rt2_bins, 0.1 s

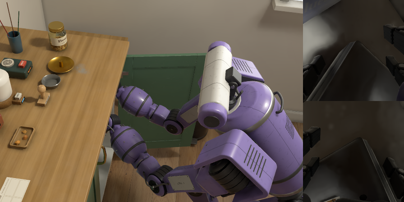R 789 -335 74, 75 13 -65, -36 -74 -57, 115. L 759 -128 79, 76 8 -64, 59 -49 64, 107. Camera 353 826 1377, 4 -70 -71, -99 -12 7

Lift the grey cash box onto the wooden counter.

0 127 132 128 129 127 128 26 129 124 128 128 128 128 43
